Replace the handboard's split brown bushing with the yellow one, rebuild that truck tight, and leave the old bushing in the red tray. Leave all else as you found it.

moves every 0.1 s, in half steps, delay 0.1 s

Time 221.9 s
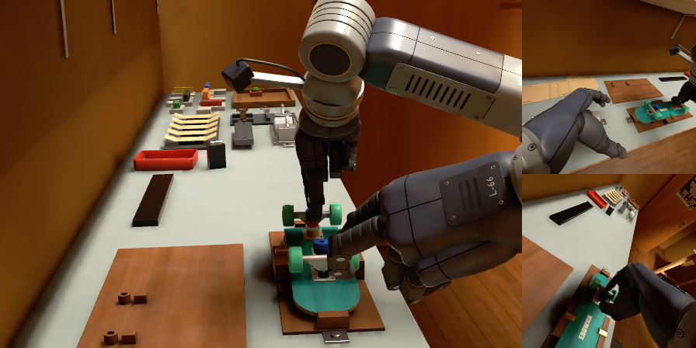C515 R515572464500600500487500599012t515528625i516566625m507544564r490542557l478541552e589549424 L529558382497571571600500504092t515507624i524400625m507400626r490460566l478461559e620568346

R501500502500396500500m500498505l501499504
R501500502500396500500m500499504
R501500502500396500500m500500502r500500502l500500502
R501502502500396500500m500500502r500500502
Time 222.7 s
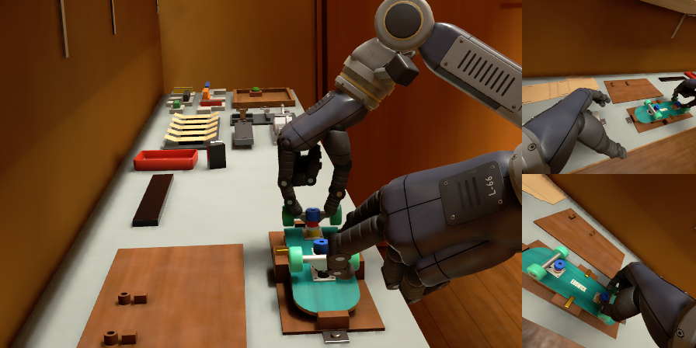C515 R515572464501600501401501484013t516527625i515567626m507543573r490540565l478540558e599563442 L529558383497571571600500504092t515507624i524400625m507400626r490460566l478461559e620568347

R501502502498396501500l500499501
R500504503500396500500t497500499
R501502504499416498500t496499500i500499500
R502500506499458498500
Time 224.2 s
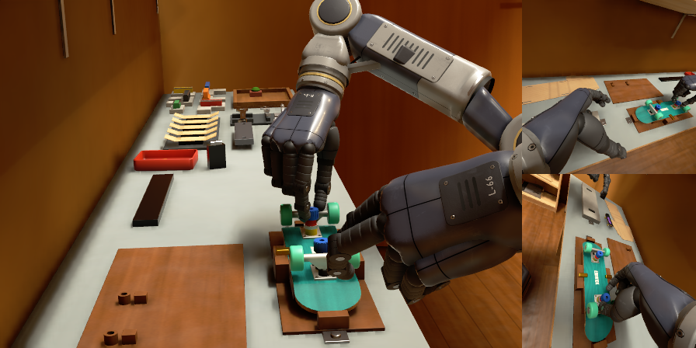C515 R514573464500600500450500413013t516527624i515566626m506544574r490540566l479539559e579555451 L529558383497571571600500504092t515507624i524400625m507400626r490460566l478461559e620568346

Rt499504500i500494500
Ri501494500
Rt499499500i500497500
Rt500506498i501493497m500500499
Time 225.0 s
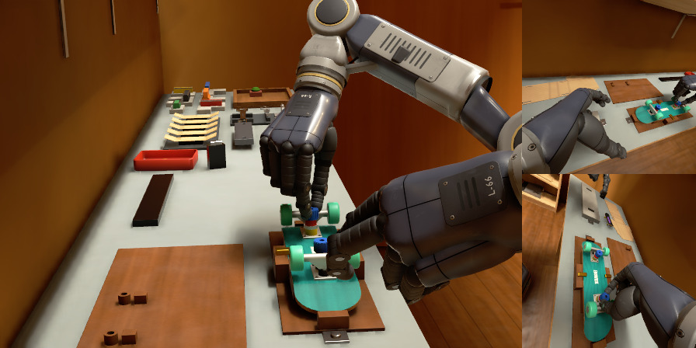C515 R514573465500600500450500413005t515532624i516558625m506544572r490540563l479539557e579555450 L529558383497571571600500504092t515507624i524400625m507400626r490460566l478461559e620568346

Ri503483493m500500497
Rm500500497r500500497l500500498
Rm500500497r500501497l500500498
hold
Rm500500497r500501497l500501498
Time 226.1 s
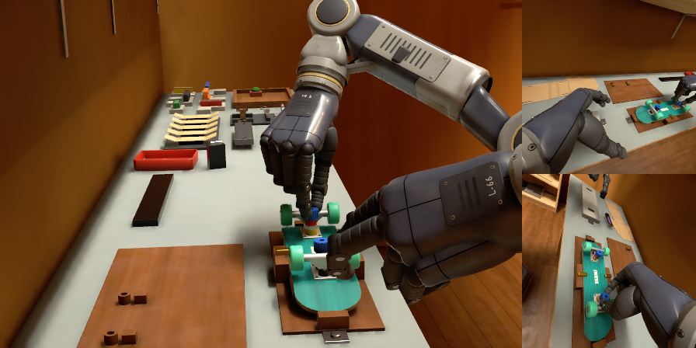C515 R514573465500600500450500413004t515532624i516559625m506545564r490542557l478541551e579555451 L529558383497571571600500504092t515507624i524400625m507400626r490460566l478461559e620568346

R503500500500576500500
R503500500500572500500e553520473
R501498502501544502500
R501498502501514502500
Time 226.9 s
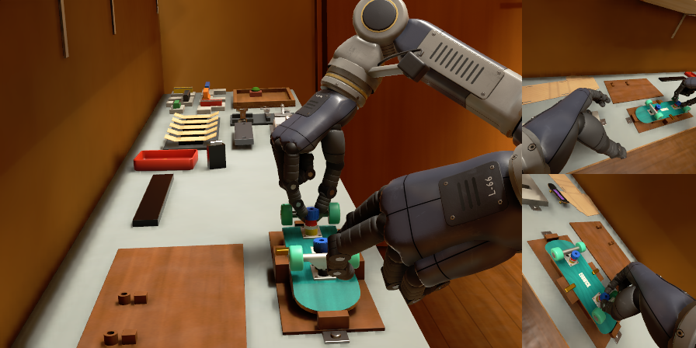C515 R514573465500600500410500456005t514532624i516559625m506545563r490542556l478542551e591561444 L529558383497571571600500504092t515507624i524400625m507400626r490460566l478461559e620568346

R503498500500546500500
R501498502500542500500
R501498502500526500500
hold
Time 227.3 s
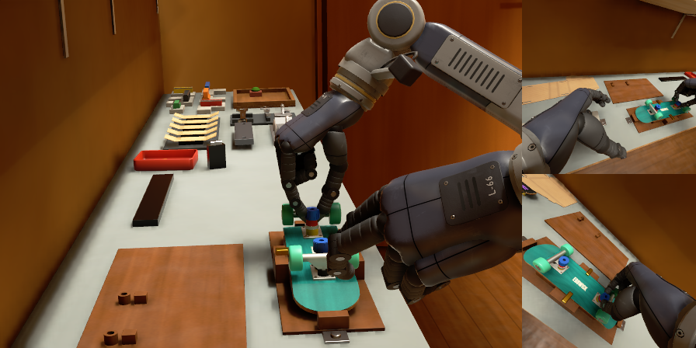C515 R514573465500600500401500486005t514531624i516558625m506545563r490542556l478542551e597562443 L529558383497571571600500504092t515507624i524400625m507400626r490460566l478461559e620568346

hold
R503500500500518500500
R503500500500536500500t505518494i503484494
R503498500500542500500e515500484
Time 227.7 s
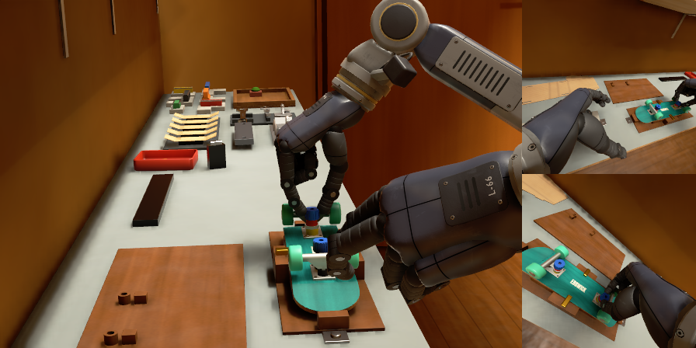C515 R514573465500600500400500495005t514531624i516558625m506545563r490542556l478542551e599563442 L529558383497571571600500504092t515507624i524400625m507400626r490460566l478461559e620568346

R500498500500540500500
R500498500501524502500
R501500502501508502500t505516495i501487495r499501500
R501500502500502500500t505514496i501489496
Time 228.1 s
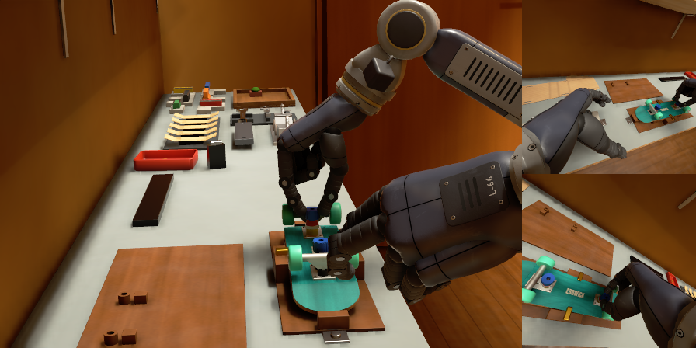C515 R514573465500600500402500522005t515531624i517558625m506545563r490542556l478542551e601563440 L529558383497571571600500504092t515507624i524400625m507400626r490460566l478461559e620568346

Rt504512497i500491497m500500499
Rt504514496i501489496
Rt504516495i502487496
R501498502500504500500t504519493i502485494
R503498503500518500500
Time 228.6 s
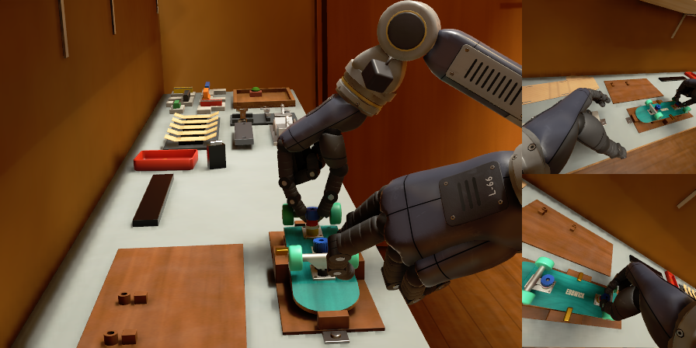C515 R514573465500600500403500522006t516531624i516558625m506546562r489543556l478542550e602563440 L529558383497571571600500504092t515507624i524400625m507400626r490460566l478461559e620568346

R501500502500534500500t504519494i503485494
R501498502500542500500
R501498502500540500500
R501498502500526500500
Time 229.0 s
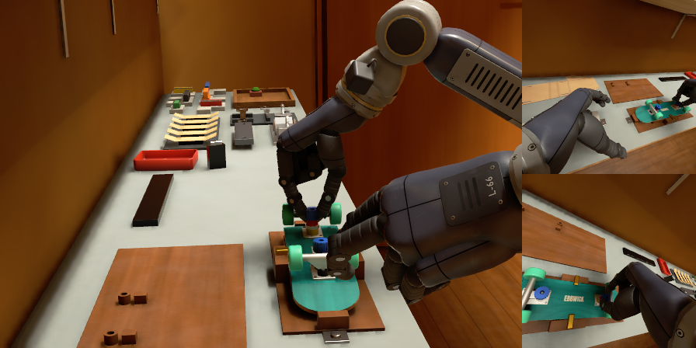C515 R514573465500600500410500543005t516532624i517558625m506545562r489543556l478542550e602562438 L529558383497571571600500504092t515507624i524400625m507400626r490460566l478461559e620568346

hold
hold
R503500500500516500500
R503500500500534500500e493488477
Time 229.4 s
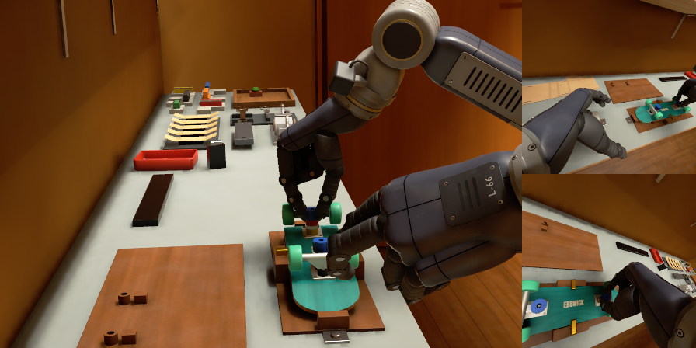C515 R514573465500600500415500553005t515532624i517558625m506545562r489543556l478542550e602561436 L529558383497571571600500504092t515507624i524400625m507400626r490460566l478461559e620568346

R501498502500542500500
R503498503500538500500t504514495i501488495
R504498505501524502500t502515495i501486495
Rt499511496i501485494
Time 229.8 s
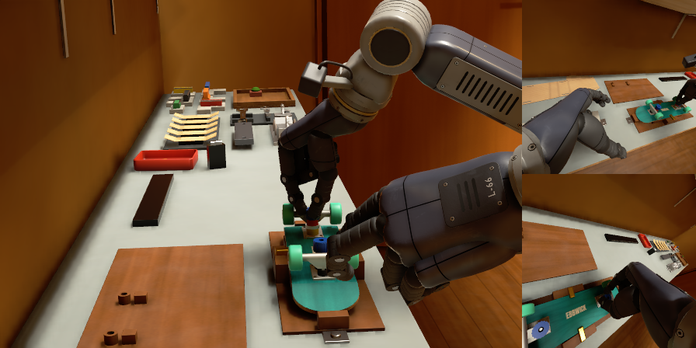C515 R514573464500600500433500574000t520537623i517556625m506545562r489543556l478542550e600559431 L529558382497571571600500504092t515507624i524400625m507400626r490460566l478461559e620568347

Rt495508497i502485494
Rt495506498i503485494
Ri503485494
Rt495505499
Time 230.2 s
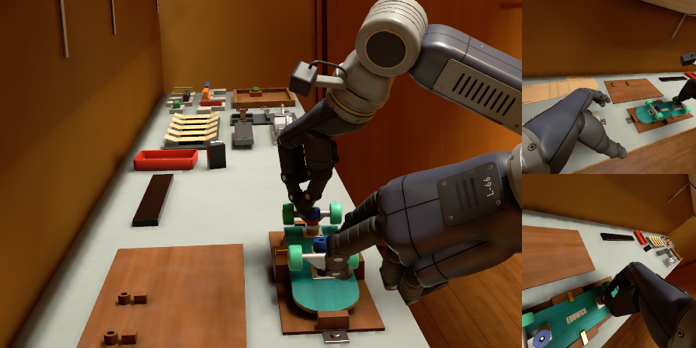C515 R513572464499600500436499577000t522545620i517554624m506545562r489543556l478542550e599558431 L529558383497571571600500504092t515507624i524400625m507400626r490460566l478461559e620568346

Rm500500501
Rt494499500i500491496m500499503r500499502l500499501
R508500503t493489503i498503500m500499506r500499504l501498505
Rt492482504i497512501m500498508r501496507l501498508
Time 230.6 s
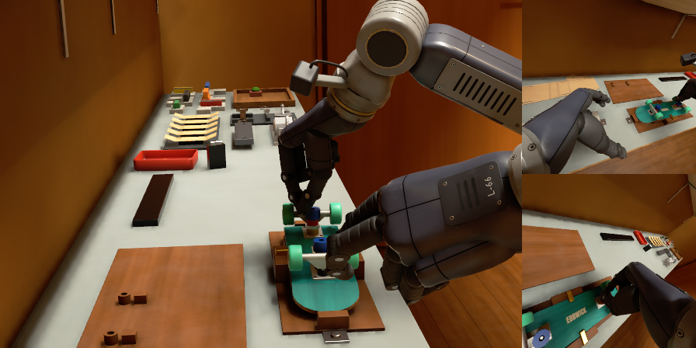C515 R513572464499600500436499577000t523545620i518554625m506545564r490543557l478541551e599558431 L529558383497571571600500504092t515507624i524400625m507400626r490460566l478461559e620568346

R508502503500492497500t492482504i497513501m500499506r500498508
R508502503500456497500t492482503i498512501m500500503r500499505
R504502505499418498500t494489501i499504500m500500502r500501503l500500502
R501498504500404500500t499497500m500500502
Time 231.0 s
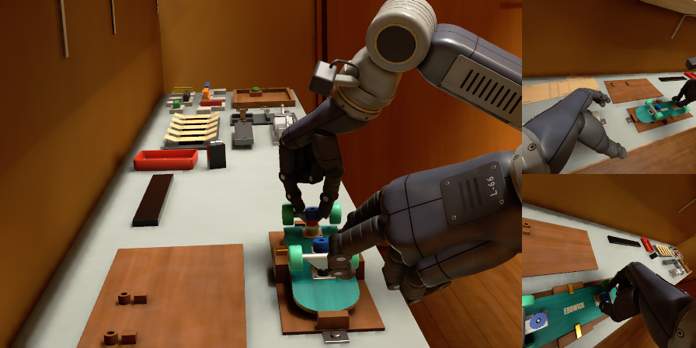C515 R515572465500600500420500560014t515526624i515567625m506544571r490540565l478540559e601560433 L529558383497571571600500504092t515507624i524400625m507400626r490460566l478461559e620568346

R501498502498400501500t501502500m500500502r500500501
R502500499498400501500m500500502e470498523
R502500499500400500500m500500502
R503500500500400500500
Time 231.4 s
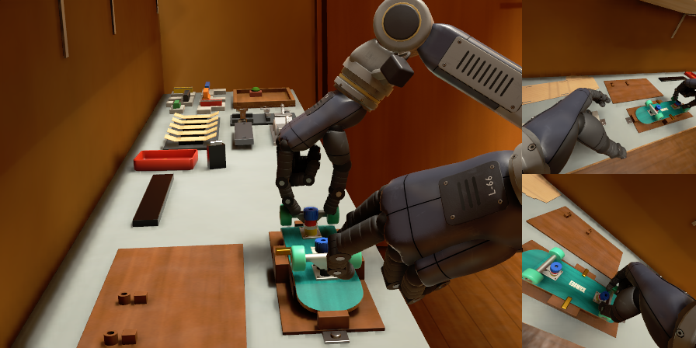C515 R515572465500600500401500489015t516525625i515567625m506543573r490540566l478540559e599562441 L529558383497571571600500504092t515507624i524400625m507400626r490460566l478461559e620568347

R503502503498400501500t497502499
R501502507498400501500i500499500
R501502510500406500500t491500500e428468536
R502502506499442498500t494497501e455478521
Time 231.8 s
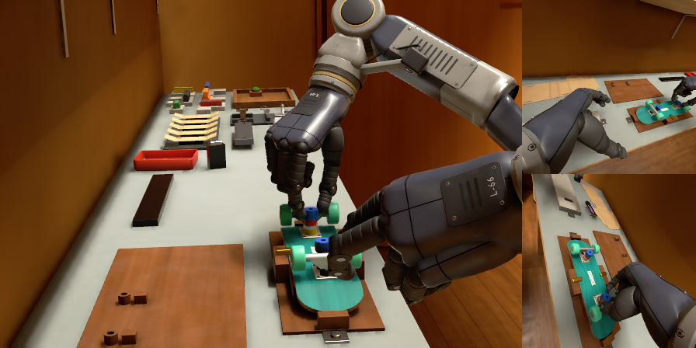C515 R515572465500600500436500423010t517530623i515567625m506543574r490540566l478540559e584558448 L529558382497571571600500504092t515507624i524400625m507400626r490460566l478461559e620568346

R504500502499480498500t497498501
Rt498497501
R503502500500500500500
R501502502t500496500
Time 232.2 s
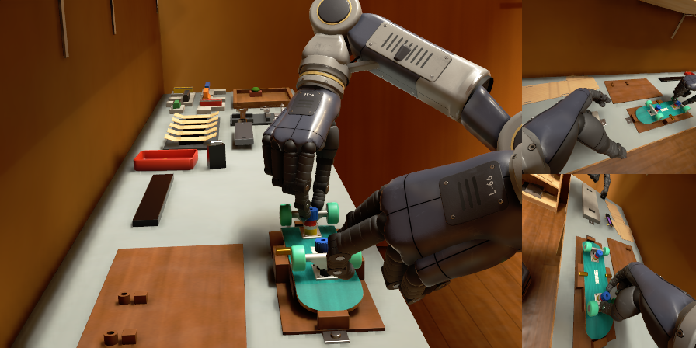C515 R515572465500600500450500413011t513529624i515567625m506543574r490540566l478540559e579555451 L529558383497571571600500504092t515507624i524400625m507400626r490460566l478461559e620568347

Rt500496500
R501502502t500495500
R500502500t500495501
R499500498t501500501i501496500
R500502497t501502501i501495500
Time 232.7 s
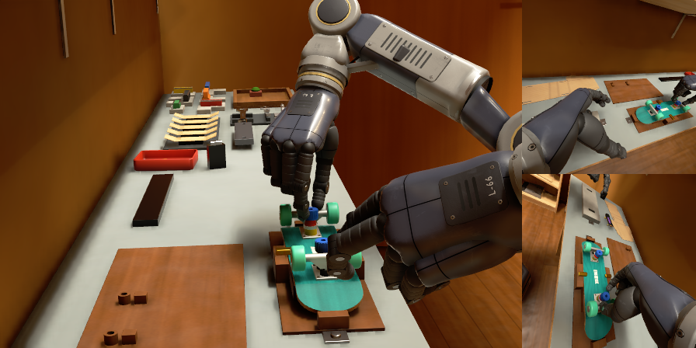C515 R514572465500600500450500413013t514527624i515567625m506543574r490540566l478540559e578555450 L529558383497571571600500504092t515507624i524400625m507400626r490460566l478461559e620568347

R502502499t500504500i500495500
Rt500505500i500495500
Rt500505500i500495500
Rt500504500i500495500
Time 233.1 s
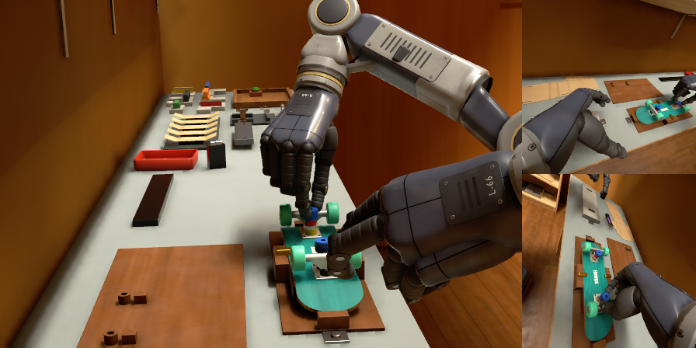C515 R514573465500600500450500413007t515531624i515561626m506543574r490540566l478540559e578555450 L529558383497571571600500504092t515507624i524400625m507400626r490460566l478461559e620568347

Rt501504499i501495499
Rt501511497i502489496m500500497r500500498l501500498
Rt502518494i503483493r500500497
Rt502518494i503483493m500500497l501500497
Rt502520493i503481493m500500497r500500497
Rm500500497r500500497l501500498
Rm500500497l501500498
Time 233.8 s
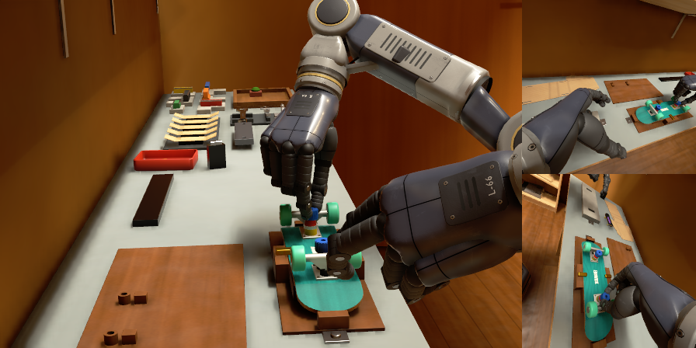C515 R514573465500600500450500413004t515532624i516559625m506544570r490540562l479540556e578555450 L529558383497571571600500504092t515507624i524400625m507400626r490460566l478461559e620568347

Rm500500497r500500497l500500498
hold
R500500500500506500500m500500497r500501497l500500498
R500500500500532500500
R503500500500562500500m500500497r500501498l500501498
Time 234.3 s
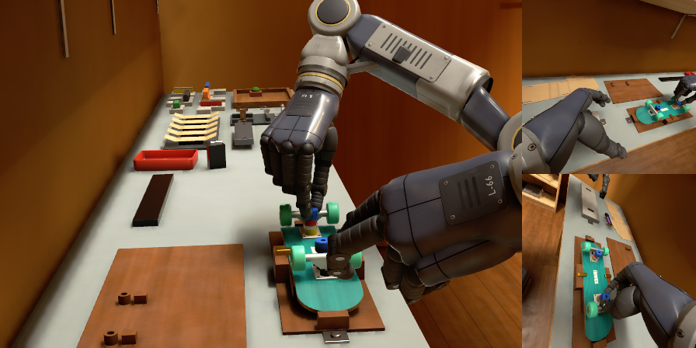C515 R514573465500600500449500414004t515532624i516559626m507544567r490540559l479540554e579555450 L529558383497571571600500504092t515507624i524400625m507400626r490460566l478461559e620568347

R503500500500576500500
R501500502501572502500e553518473
R500500503501544502500t508519494m500501498r500501499l500501499
hold
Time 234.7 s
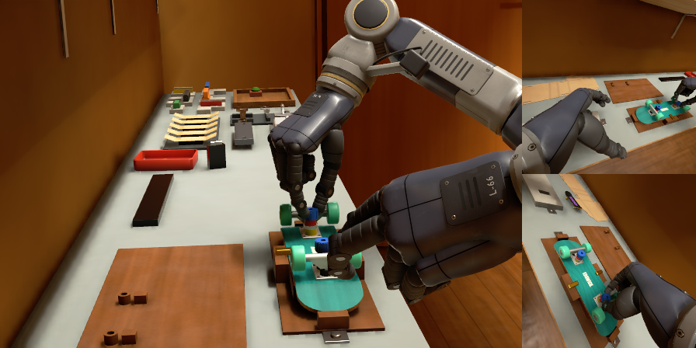C515 R514573464500600500413500450004t510532624i516559626m507544564r490541557l478541552e590560445 L529558383497571571600500504092t515507624i524400625m507400626r490460566l478461559e620568347

hold
Rt506515496i502487495
R501500504500500500500t502505499i501495499
Rt499499500i500501500m500500501
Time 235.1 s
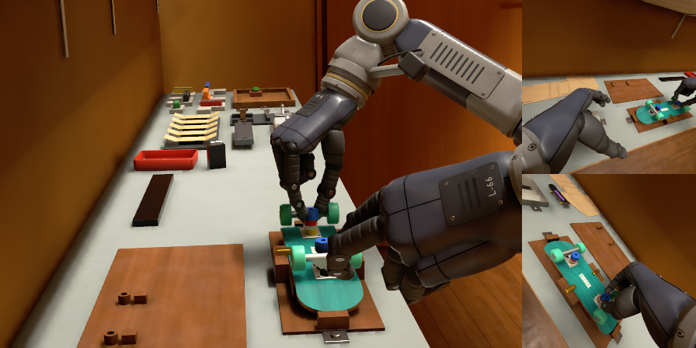C515 R514573464500600500410500456005t512532624i516558625m507545562r490542556l478541551e591560444 L529558383497571571600500504092t515507624i524400625m507400626r490460566l478461559e620568346

Rt499498500i500502500
Rt499497500i499503500
Rt499496500i499503500
R503498500t501494500i499506500m500499505r500500503l501498503
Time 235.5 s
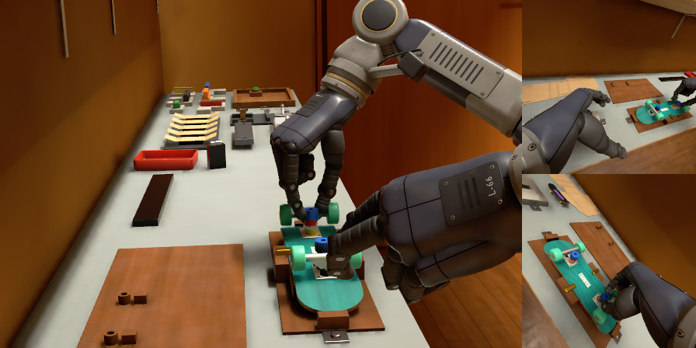C515 R514573465500600500410500456008t512530624i516561626m507545563r490542556l478541551e591560444 L529558383497571571600500504092t515507624i524400625m507400626r490460566l478461559e620568346

Rt503493500m500500504r500499504l501497503
Rt504493500m500500505r500499507l500498505
Rm499501504l500500504
Rt504494501r500499504l500500503
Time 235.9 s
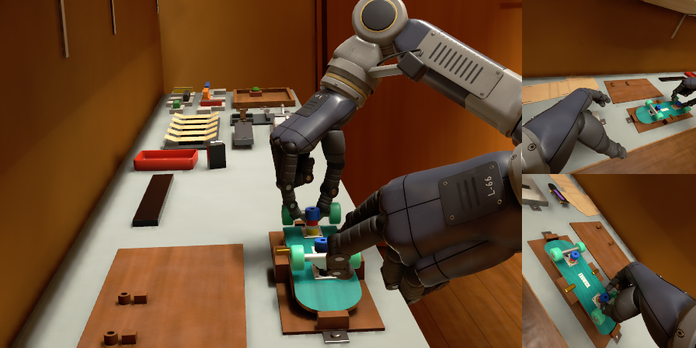C515 R514573465500600500410500456013t513528624i515567626m507545568r490541561l479539555e591560444 L529558383497571571600500504092t515507624i524400625m507400626r490460566l478461559e620568346

R504488499t504494501r500500502
R504476499t504489501i500504499m500500502r500500502l500500502
R504466499t503482500i500510499
R503460500500502500500t499491500m500500502
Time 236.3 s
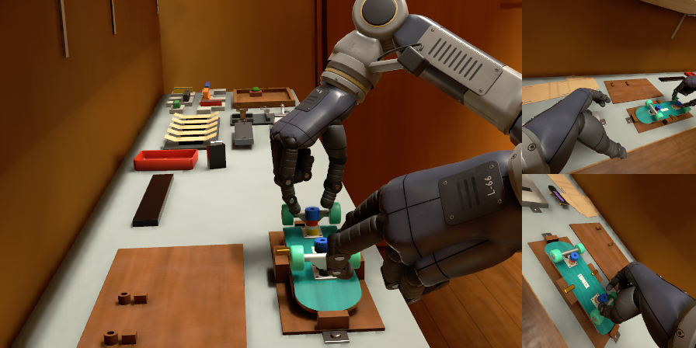C515 R514570465500600500410500456019t517522624i515568626m506545571r491540565l478539558e590560444 L529558383497571571600500504092t515507624i524400625m507400626r490460566l478461559e620568346

R505454506499506498500t498498500l501500501
R509452511495510497500m500499501
R516468518490518495500t499503500m500499502
R521484524489524496500
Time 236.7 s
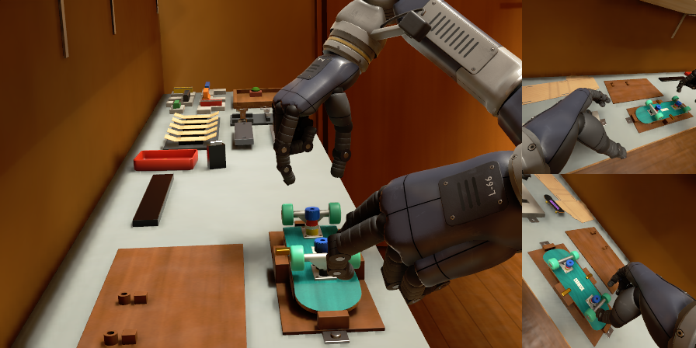C515 R516560466501600497408500462031t516515624i515578625m506544573r490540566l479539560e583556443 L529558383497571571600500504092t515507624i524400625m507400626r490460566l478461559e620568346

R528490529486528496500
R529490530483530496500
R527492532485530497500e496496495
R529492530485530497500
